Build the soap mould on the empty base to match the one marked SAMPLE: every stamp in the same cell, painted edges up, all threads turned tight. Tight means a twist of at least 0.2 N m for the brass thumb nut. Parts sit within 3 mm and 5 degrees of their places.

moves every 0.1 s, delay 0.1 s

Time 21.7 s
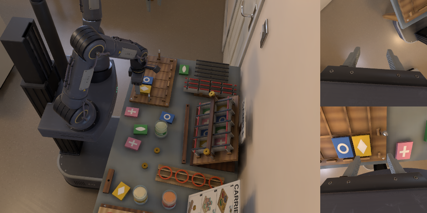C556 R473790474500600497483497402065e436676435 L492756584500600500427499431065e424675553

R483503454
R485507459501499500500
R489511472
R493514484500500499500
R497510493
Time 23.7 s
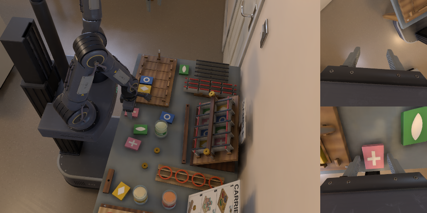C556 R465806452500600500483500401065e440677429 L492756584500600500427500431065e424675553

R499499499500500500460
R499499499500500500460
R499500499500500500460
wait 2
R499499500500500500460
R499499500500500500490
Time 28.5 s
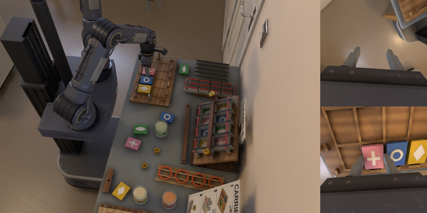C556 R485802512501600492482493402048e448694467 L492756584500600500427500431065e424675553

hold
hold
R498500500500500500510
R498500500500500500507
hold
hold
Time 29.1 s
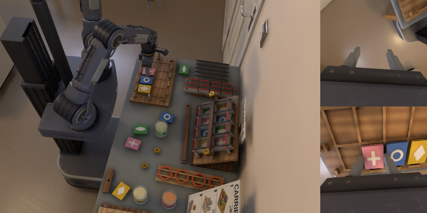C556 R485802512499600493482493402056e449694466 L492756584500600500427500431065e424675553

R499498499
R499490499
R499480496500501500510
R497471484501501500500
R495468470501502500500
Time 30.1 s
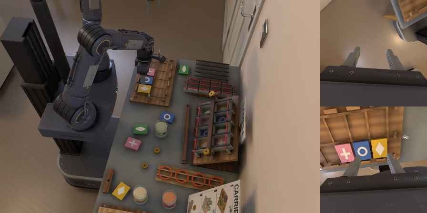C556 R481787486499600496478496403065e441680445 L492756584500600500427499431065e424675553

R491499443500503499500
R491500442501503500500
R491500443501502500500
R490499441501502500500
R490499442500503500500
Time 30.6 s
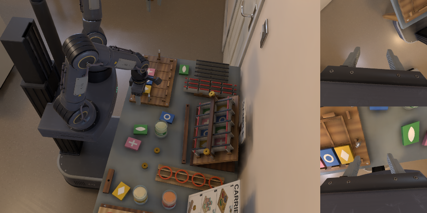C556 R476787457500600497474497403065e433674425 L492756584500600500427499431065e424675553

R491500442500503500500
R491500443500502500500
R490500441501502500500
R491501443501503499500
R492507447500503499500
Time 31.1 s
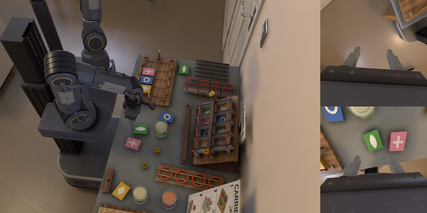C556 R471787427500600500469500405065e421673406 L492756584500600500427499431065e424675553

R493513452500502500500
R495518467500501500500
R497519482499501500500
R498513493499501500500
hold
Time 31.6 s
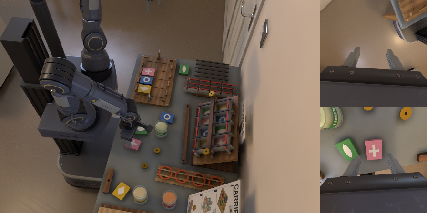C556 R468795409500600500467500406065e420674401 L492756584500600500427500431065e424675553

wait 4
R500499500
hold
hold
hold
R499506500
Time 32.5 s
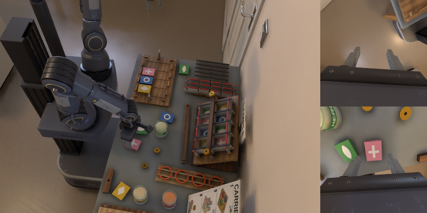C556 R468795409500600500466500406065e421674401 L492756584500600500427500431065e424675553

R499512500
R499518500
R499520500
R499518499
R499513499
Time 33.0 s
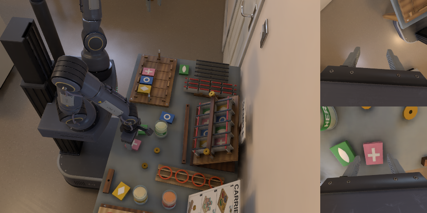C556 R468802409500600500466500406065e429676404 L492756584500600500427500431065e424675553

R499507500
R499503500
hold
hold
hold
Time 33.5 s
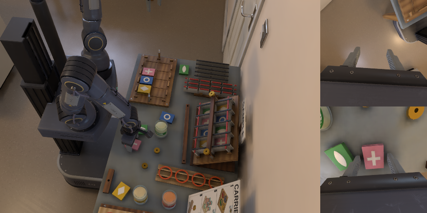C556 R468806409500600500466500406065e434677404 L492756584500600500427500431065e424675553

R499499500500500500460
R499499500500500500460
R499500500500500500460
hold
R499500500500500500460
R500499499500500499490
R499499499500500499490
R499499500500500500490
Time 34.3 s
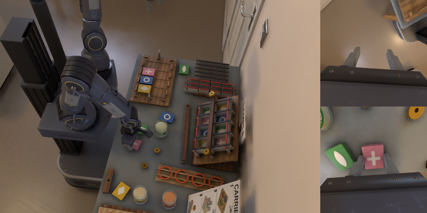C556 R468806409500600500466500406048e434677404 L492756584500600500427500431065e424675553

hold
hold
hold
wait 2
R499491499
R499480500
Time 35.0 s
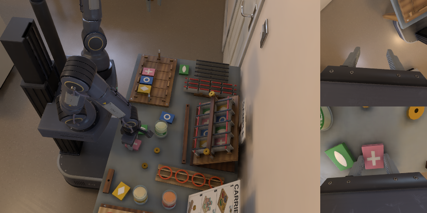C556 R468806409500600500466500406048e434677405 L492756584500600500427500431065e424675553

R500467504500499500500
R502460509500498501500
R507457518499498501500
R510460527499497501500
R514465537499497501500
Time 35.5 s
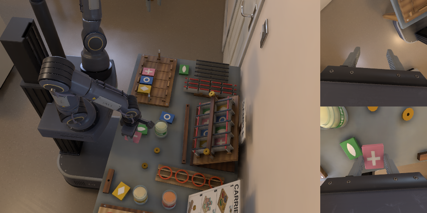C556 R470790413500600499468499405048e418674401 L492756584500600500427500431065e424675553

R516473543500497502500
R518482547
R518487549500498501500
R518491549500497501500
R519494549500497501500
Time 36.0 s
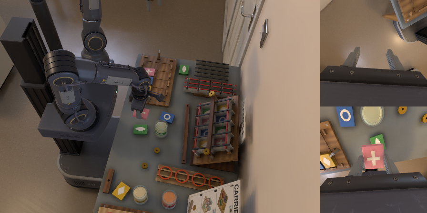C556 R479777435497600498472497404048e423673408 L492756584500600500427500431065e424675553

R519498549500497501500e527503535
R518501549499497500500
R518504549499497500500
R518508548500498500500
R518516545500498501500
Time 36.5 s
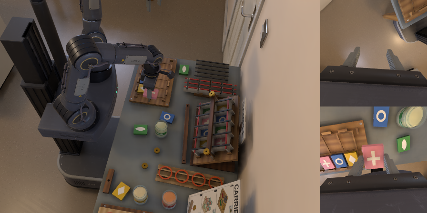C556 R489776461496600496478495403048e437675426 L492756584500600500427500431065e424675553

R516525542500498501500
R512532530500497500500
R507536518
R503532508500499500500
R501523502500499500500
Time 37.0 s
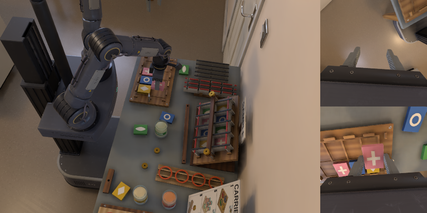C556 R497790480494600495482494402048e451685443 L492756584500600500427500431065e423675553

R499511500
R498504498
hold
R500499499
R500500499
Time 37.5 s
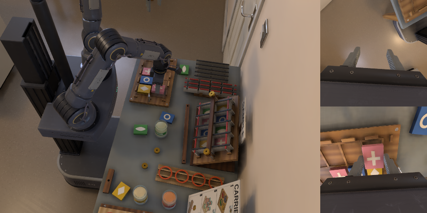C556 R497796481494600494483494402048e454687446 L492756584500600500427500431065e423675553

R499505499501500500500
R498510498
R498510499
R499508499
R501504500
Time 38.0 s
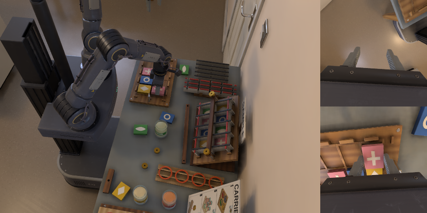C556 R497800480494600495483494402048e456689446 L492756584500600500427500431065e424675553

R502501501
R501502501503500497500
R500503500506500494500
R500502499505500494500
hold
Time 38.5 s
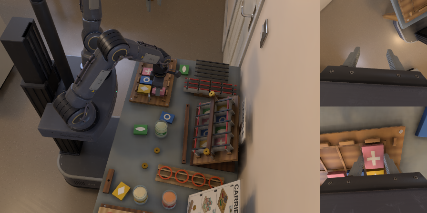C556 R498802481498600499482499402048e456689446 L492756584500600500427500431065e424675553

hold
hold
R500500500500500500510
R500500500500500500507
hold
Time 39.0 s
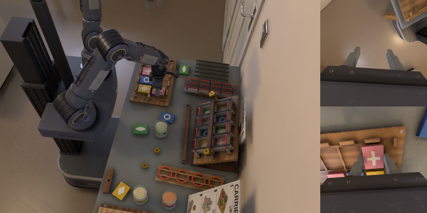C556 R498802481499600500482500402048e455688445 L492756584500600500427500431065e424675553

hold
hold
R499499499
R499497499
R499490499
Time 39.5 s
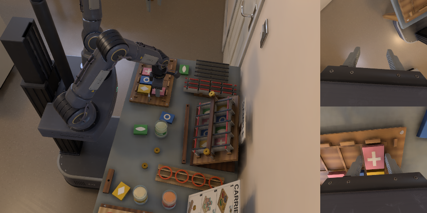C556 R498802481500600500482500402055e455688445 L492756584500600500427500431065e424675553

R498481497500500500510
R496471490501499499500
R492467481500498500500
R487469468500497500500
R483476459500497500500
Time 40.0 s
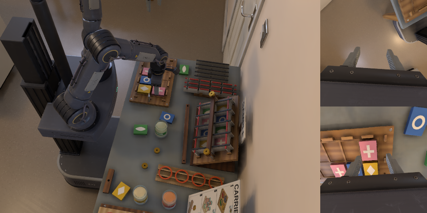C556 R496790476500600501484501401065e449683439 L492756584500600500427499431065e424675553

R481484454500497500500
R481490452499497500500
R480495449499497500500
R480498449500497500500
R480502451500497501500
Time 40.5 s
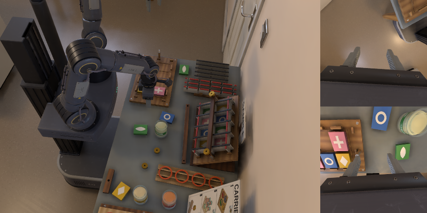C556 R486784451501600501490501401065e436675420 L492756584500600500427499431065e424675553

R480507451
R482515457499498500500
R484521463499497500500
R490523476
R495521488500499500500
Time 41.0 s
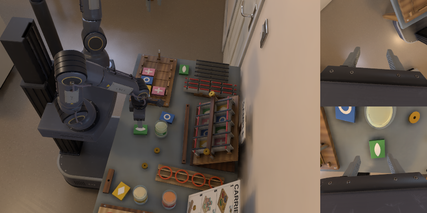C556 R477791429500600500495500400065e428674408 L492756584500600500427500431065e424675553

R498513496
hold
hold
hold
R499505500
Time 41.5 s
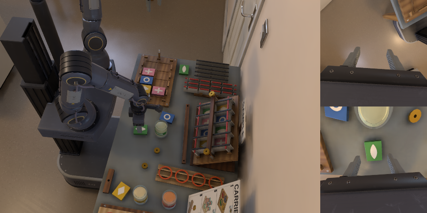C556 R476795427500600500495500400065e432675409 L492756584500600500427500431065e424675553

R499512500
R498518499
R498519499
R499517499
R499513500500499499500
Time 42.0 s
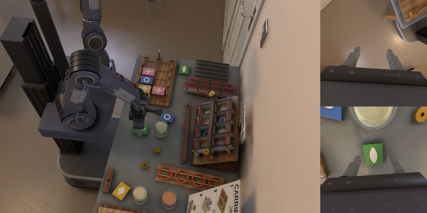C556 R476803427500600500495500400065e438677411 L492756584500600500427500431065e424675553

R499507500
R499503500
hold
hold
R499500499500500500460
R499500499500500500460
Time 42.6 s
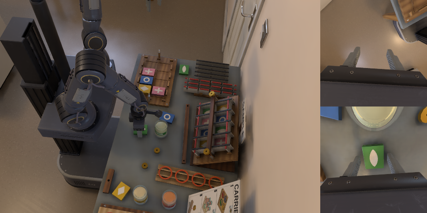C556 R476806427500600500496500400065e442678413 L492756584500600500427500431065e424675553

R499499499500500500460
R499499500500500500460
R499499500500500500460
R500500500500500500490
R500500499500500500490
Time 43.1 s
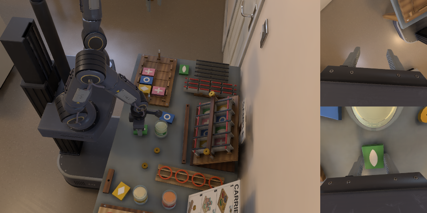C556 R476806427500600500496500400048e442678413 L492756584500600500427500431065e424675553

R499500499500500500490
hold
hold
R499499500
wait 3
R499491500
R499480500500501500500
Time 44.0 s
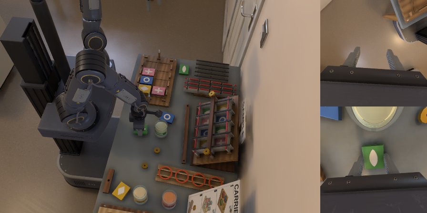C556 R476806427500600500496500400048e442678413 L492756584500600500427500431065e424675553

R501467505
R503461511499502500500
R507460522499502501500
R510464532499502501500
R514471542499502501500
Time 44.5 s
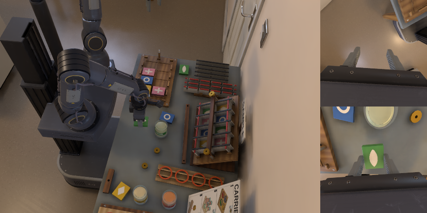C556 R478790432500600499493499400048e430674410 L492756584500600500427500431065e424675553

R515480546499502501500
R516486549499502501500
R516490550499503501500
R516494551500503501500
R516497551500502501500
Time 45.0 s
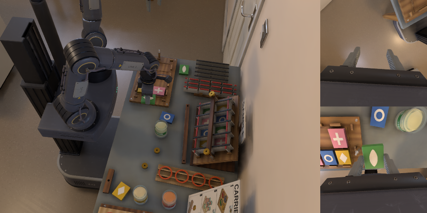C556 R487780456498600496489496401048e436675422 L492756584500600500427500431065e424675553

R516500550500502501500
R516504550500502500500
R516510549499502500500
R514517545499502500500
R511526535500502501500
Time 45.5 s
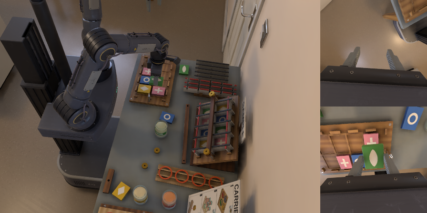C556 R496781483495600495485495401048e448682441 L492756584500600500427500431065e424675553

R508532524500502500500
R504530511
R501523504500501500500
R499512500
R499503499
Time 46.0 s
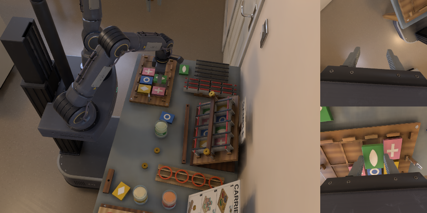C556 R500795495494600494483493402048e456692454 L492756584500600500427500431065e423675553

hold
hold
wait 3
R499499498
hold
hold
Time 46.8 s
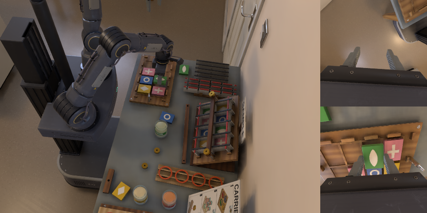C556 R500796494494600494482493402048e457692454 L492756584500600500427500431065e423675553

hold
R498505500
R498510500
R498511500500499501500
R500508500
R501504501501500500500
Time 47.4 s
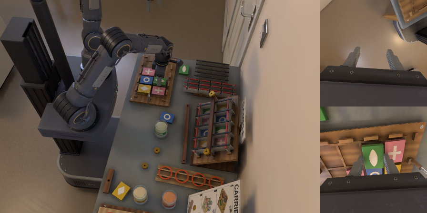C556 R500800494494600494483493402048e458694455 L492756584500600500427500431065e423675553

R502501501
R500501500500500497500
R499502500499499495500
R498501500500500495500
R499500500500500498500
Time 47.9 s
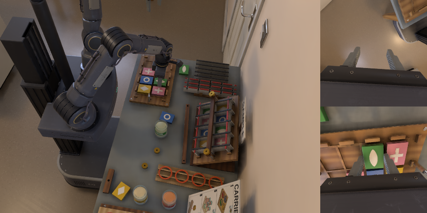C556 R500802495497600494483493402048e457694456 L492756584500600500427500431065e423675553

hold
hold
R499499500501500500510
R499499500501500500507
hold
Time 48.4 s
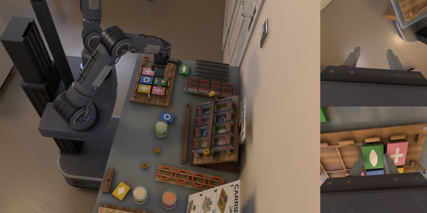C556 R500802495498600494483494402048e457694456 L492756584500600500427500431065e424675553

hold
hold
hold
R500498498
R500491498
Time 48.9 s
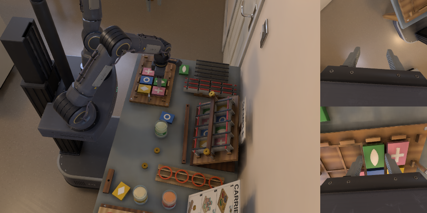C556 R500802495498600494483494402055e457694456 L492756584500600500427500431065e424675553

R500483496500501499510
R501476486500502499500
R503474473501503500500
R505480460502504500500
R507487451502505500500
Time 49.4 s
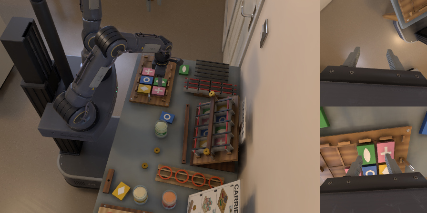C556 R501792488499600495480495402064e454689450 L492756584500600500427499431065e423675553

R507494447501505500500
R507498447501505499500
R507499449501505499500
R508500448501505499500
R507503451501504500500
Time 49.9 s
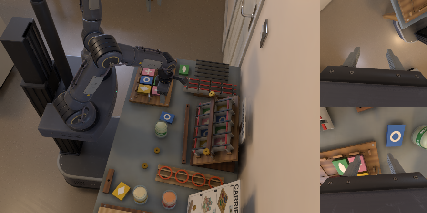C556 R505790461500600498471498404065e451683433 L492756584500600500427499431065e424675553

R506507456501504500500
R504511469501503499500
R502513483501502499500
R500510492
hold
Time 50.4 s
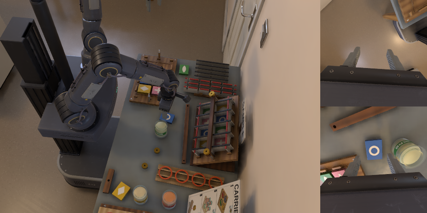C556 R508795444500600500466500406065e453683424 L492756584500600500427500431065e424675553

hold
hold
hold
R499505500
R499512500
R499518500
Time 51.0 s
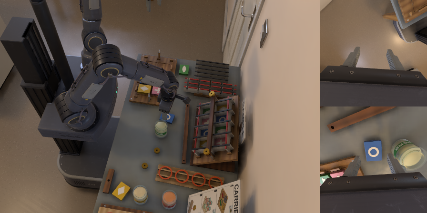C556 R508797444500600500466500406065e454684424 L492756584500600500427500431065e424675553

R499520499
R499518499
R499514499
R499507500
R499503500
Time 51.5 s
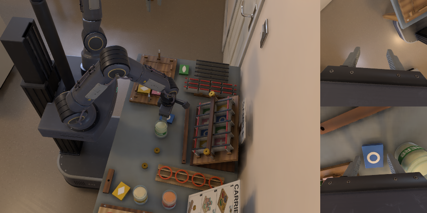C556 R508806444500600500466500406065e459688426 L492756584500600500427500431065e424675553

hold
hold
R500499499500500500460
R499499499500500500460
R499499499500500500460
R499499499500500500460
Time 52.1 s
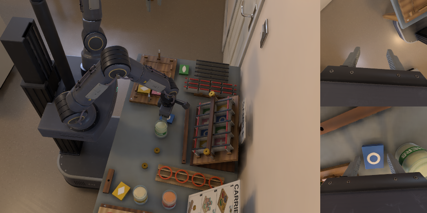C556 R508806444500600500466500406060e460688426 L492756584500600500427500431065e424675553

R499499499500500500460
R499499500500500500490
R499499500500500500490
R499500500500500500490
R499500499
hold
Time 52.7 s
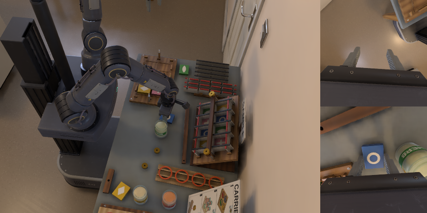C556 R508806444500600500466500406048e460688426 L492756584500600500427500431065e424675553

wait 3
R499489500
R499478502
R498469512500499500500
R496466524499497501500
R495471539499496502500
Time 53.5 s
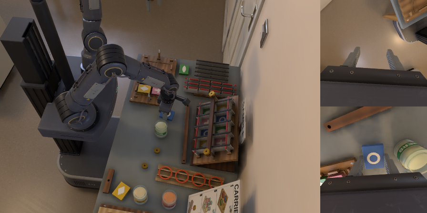C556 R508798446500600500466500406048e455685426 L492756584500600500427500431065e424675553

R495480549499496502500
R494490554499496502500
R493494556499496501500
R493497556499496501500
R493499556499496501500
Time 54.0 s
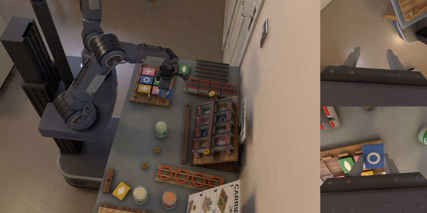C556 R505789471497600497473496404048e453685438 L492756584500600500427500431065e424675553

R494500556499496501500
R494500555500496501500
R494504553500496502500
R494510546499496501500
R496517529
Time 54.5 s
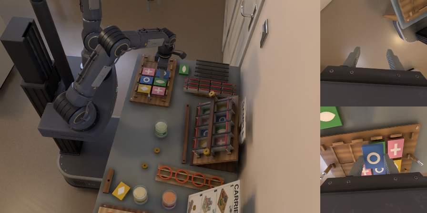C556 R503790501494600495480494402048e456693456 L492756584500600500427500431065e423675553

R498518511500499500500
R500512501
R499504499
hold
hold
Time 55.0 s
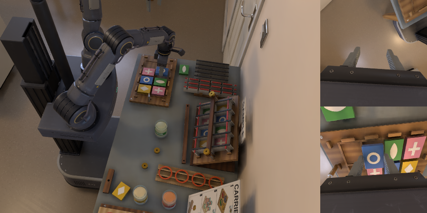C556 R502797509494600494482493402048e458699463 L492756584500600500427500431065e423675553

R499504499501500501500
R499509499
R499511498500500501500
R499507499
R501504500
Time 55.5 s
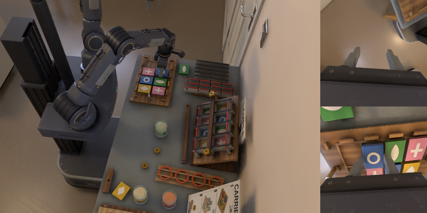C556 R502800509492600494482493402048e460701463 L492756584500600500427500431065e423675553

R502501501
R501501501500500497500
R499502500499499495500
R499501500500499495500
R499500500500500498500
